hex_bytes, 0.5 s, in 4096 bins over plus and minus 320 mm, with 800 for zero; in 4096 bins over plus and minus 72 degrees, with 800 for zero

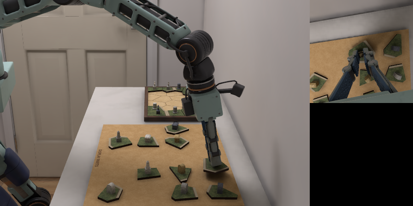R 149 492 922, 21 98 3, 12 0 -99, 13. Base. Camera 553, 0 36 93, 100 -1 0

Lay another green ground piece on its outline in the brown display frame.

7EC4F17367607FBAFBEFB800800800
